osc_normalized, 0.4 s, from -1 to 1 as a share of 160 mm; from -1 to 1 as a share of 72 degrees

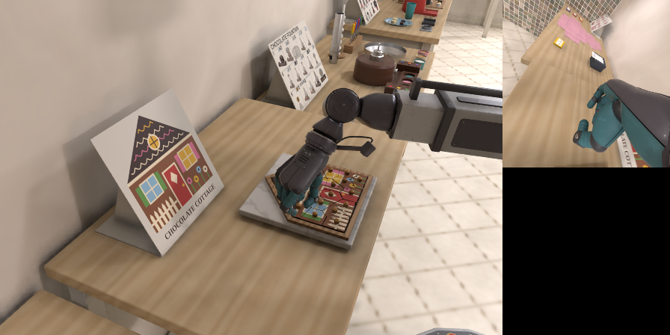R 453 456 148, 0 0 -100, 2 100 0, 10, tips 17 27 104, 17 69 105, 7 36 86, -9 32 79, -18 32 70. Base. Camera 29 1027 721, 59 -59 -55, -69 -72 4

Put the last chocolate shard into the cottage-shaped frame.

[-0.014, 0.068, 0.019, 0.000, 0.001, -0.024, 0.79, 0.000, 0.000, 0.000, 0.000, 0.000, 0.000, 0.000, 0.000, 0.000, 0.000, 0.000, 0.000, 0.000, 0.000, 0.000, 0.000, 0.000, 0.000]
